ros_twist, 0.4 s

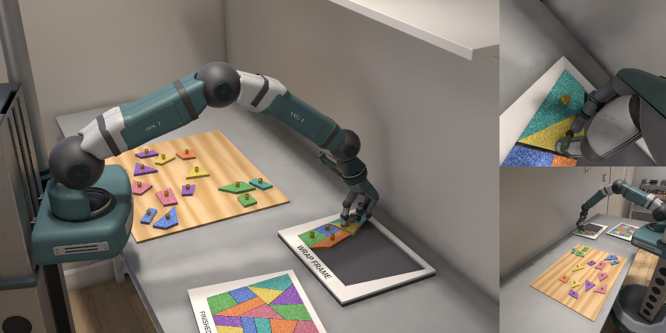R 701 128 28, -29 -15 -94, 90 29 -32, 6, tips 21 19 125, 20 40 113, 5 40 64. Base. Camera 303 -1335 985, 8 88 -46, 99 -11 -4

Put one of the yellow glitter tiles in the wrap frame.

twist: {linear: {x: 0.000, y: 0.000, z: 0.001}, angular: {x: 0.01, y: 0.00, z: 0.00}}
gripper: {position: 0.013}
thumb: {thumb_x: -0.007, thumb_y: -0.028, thumb_z: 0.001}
index: {index_x: -0.001, index_y: 0.010, index_z: 0.007}
middle: {middle_x: 0.000, middle_y: 0.000, middle_z: 0.000}
cmd_vel: {linear: {x: 0.000, y: 0.000}, angular: {z: 0.000}}
